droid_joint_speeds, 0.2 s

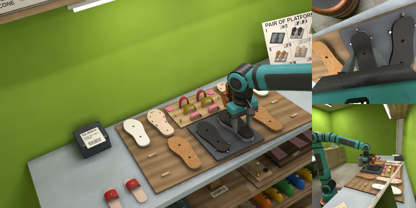R joints 0 -8 117 0 71 24, 555 1 874, 0 0 -100, 40 91 0, 50. Camera 15 870 1746, 62 -53 -58, -71 -69 -13

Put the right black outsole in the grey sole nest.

[0.00, 0.00, 0.01, 0.00, -0.01, 0.00, 0.64]
